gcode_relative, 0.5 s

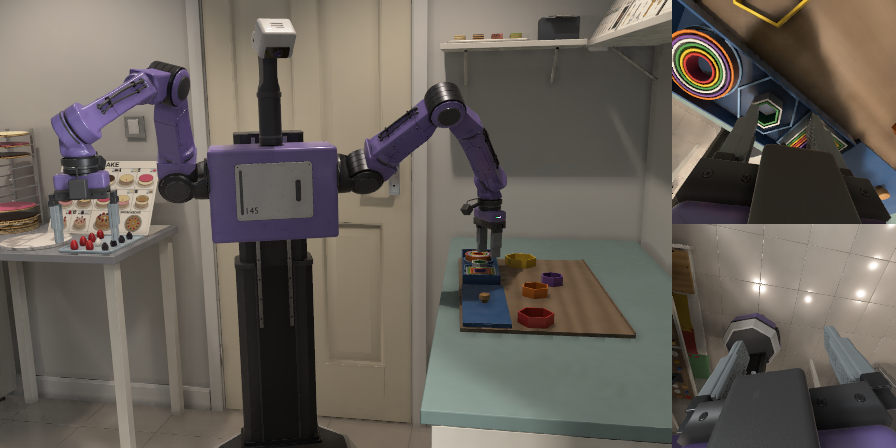R 521 -389 1064, 0 0 -100, 0 -100 0, 94. L 39 617 858, 0 0 -100, 98 20 0, 60. Camera 1881 -90 1344, -97 14 -20, 14 99 -2

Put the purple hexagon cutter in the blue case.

T2 G91 G1 X76.9 Y69.6 Z0.4 A0.0 B0.0 C0.0 S61.1
